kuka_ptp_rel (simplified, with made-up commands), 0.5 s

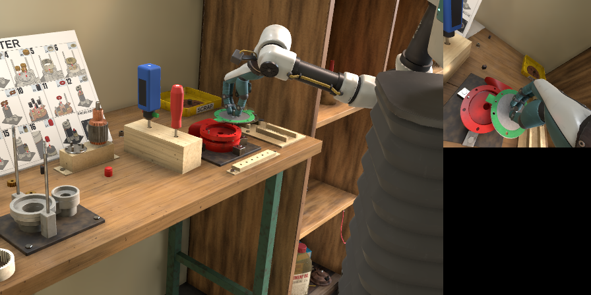R joints 3 19 104 -7 -80 46, 437 -395 91, -1 0 -100, 73 -68 0, 7, tips 16 34 125, 24 56 125, 6 56 126, -10 42 60, -22 40 54. Torso joints 452. Base. Camera 335 988 557, 9 -92 -38, -99 -12 7

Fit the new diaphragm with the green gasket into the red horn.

PTP_REL {A1 4.19, A2 -6.21, A3 -4.35, A4 -5.46, A5 0.71, A6 -2.20}
GRIP(0.0)
